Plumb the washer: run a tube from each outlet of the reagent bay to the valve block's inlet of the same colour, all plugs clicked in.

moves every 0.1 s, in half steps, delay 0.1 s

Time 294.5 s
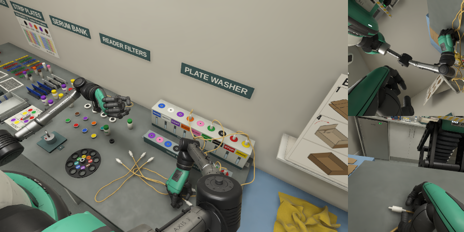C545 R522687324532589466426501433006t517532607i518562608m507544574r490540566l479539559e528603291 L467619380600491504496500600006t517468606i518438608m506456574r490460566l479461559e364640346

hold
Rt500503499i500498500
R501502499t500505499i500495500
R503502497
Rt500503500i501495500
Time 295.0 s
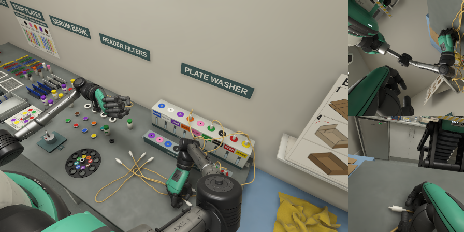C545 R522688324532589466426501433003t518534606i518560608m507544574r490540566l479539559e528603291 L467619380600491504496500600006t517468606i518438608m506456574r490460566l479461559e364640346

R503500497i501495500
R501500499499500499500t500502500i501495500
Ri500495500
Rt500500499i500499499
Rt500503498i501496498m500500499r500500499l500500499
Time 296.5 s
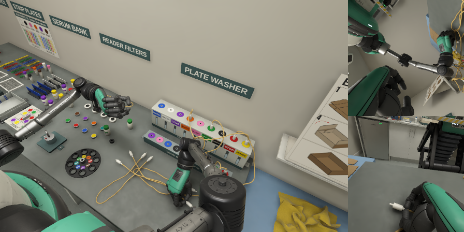C545 R523685323530589467425501433000t518538606i519552608m507544566r491540559l479540553e530601289 L467619380600491504496500600006t517468606i518438608m506456574r490460566l479461559e364640346

R462430453520516517500m500501498r499501499l500501499
R445424437526522520500m500501498r499501499l500501499e556456384
R433422425527526521500e546456368
R428424422530528521500
R429426424531530520500t503520487r500501499
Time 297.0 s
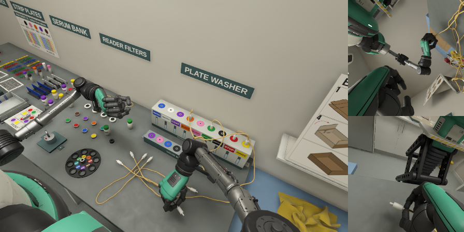C545 R511668312513598483416502445000t518538606i519551608m507545563r490541557l478541552e544591264 L467619380600491504496500600006t517468606i518438608m506456574r490460566l479461559e364640346

R440434441528536517500
R463452475526548514500
R494474517521564510500
R524498561517580506500
R543512588516590501500
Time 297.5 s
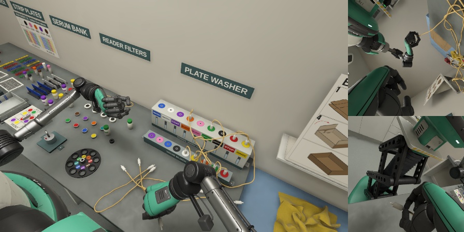C545 R499654303500600507402501481000t518538606i519551608m507545562r490542556l478542551e544585231 L467619380600491504496500600006t517468606i518438608m506456574r490460566l479461559e364640346

R553520600514596497500
R553520603517592494500
R544518606524580487500
R531514605530560479500e510506541
R513510598535534473500e511506551
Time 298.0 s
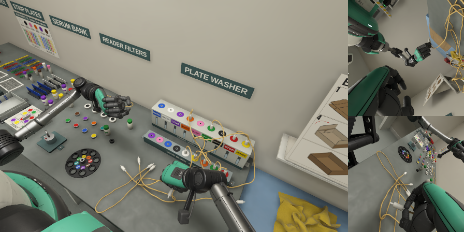C545 R512658328515597518418502557000t518538606i519551608m507545562r490542556l478542551e544586231 L467619380600491504496500600006t517468606i518438608m506456574r490460566l479461559e364640346

R503506590539516469500e507520552
R497506591541508464500e502544552
R495504593542504460500e493574550
R496504598545502457500e482594550
R499508603548502455500e470604552
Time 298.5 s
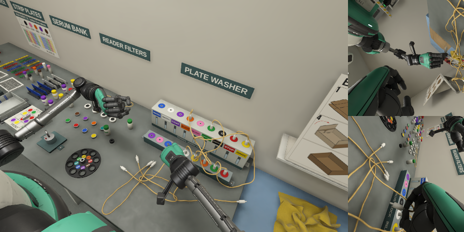C545 R514659354544579543430501571000t518538606i519551608m507545562r490542556l478542551e545595244 L467619380600491504496500600006t517468606i518438608m506456574r490460566l479461559e364640346

R502510606548502455500e463598557
R509514590538502465500
R516518569525500474500
R517516545515500484500
R513512524508500491500
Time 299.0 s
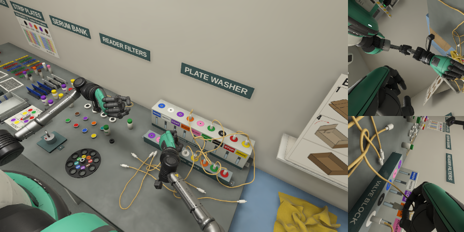C545 R517661378565542563430500572000t518538606i519551608m507545562r490542556l478542551e537616257 L467619380600491504496500600006t517468606i518438608m506456574r490460566l479461559e364640346

R507506510
hold
hold
hold
hold
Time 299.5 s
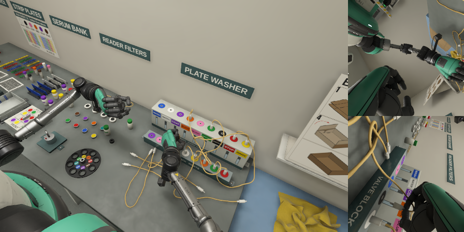C545 R519662381567538564430500572000t518538606i519551608m507545562r490542556l478542551e535618259 L467619380600491504496500600006t517468606i518438608m506456574r490460566l479461559e364640346

R500500500
hold
hold
R500506508508500500500
R500512517513500501500
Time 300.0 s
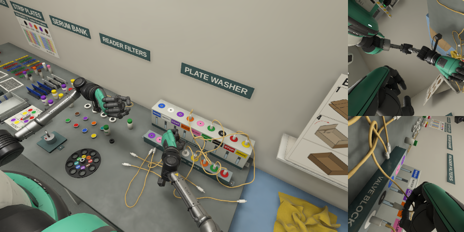C545 R519662381567538564430500572000t518538606i519551608m507545562r490542556l478542551e535618259 L467619380600491504496500600006t517468606i518438608m506456574r490460566l479461559e364640346

R500516514511500500500
R503512508508500500500
R500506503506500500500
R500502500
hold
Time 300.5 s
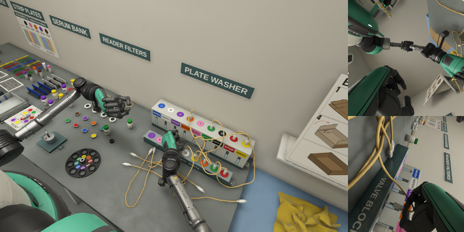C545 R519665384566532568430494571000t518538606i519551608m507545562r490542556l478542551e530625258 L467619380600491504496500600006t517468606i518438608m506456574r490460566l479461559e364640346

hold
R496500490499500499500
R493500482497500497500
R493500482497500497500
R496500490
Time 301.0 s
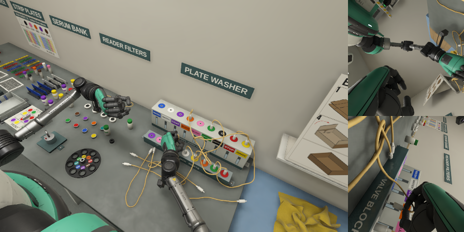C545 R518665382567532567430496571000t518538606i519551608m507545562r490542556l478542551e531624257 L467619380600491504496500600006t517468606i518438608m506456574r490460566l479461559e364640346

R497506497499500499500
R500510500
R500512500
R500510500
R499508499
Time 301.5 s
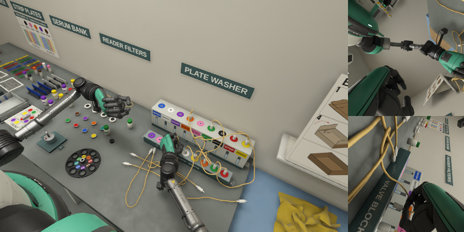C545 R518667381567532567430497571000t518538606i519551608m507545562r490542556l478542551e531625257 L467619380600491504496500600006t517468606i518438608m506456574r490460566l479461559e364640346

R500508497
R497510497
R496512496
R497514494
R497516494
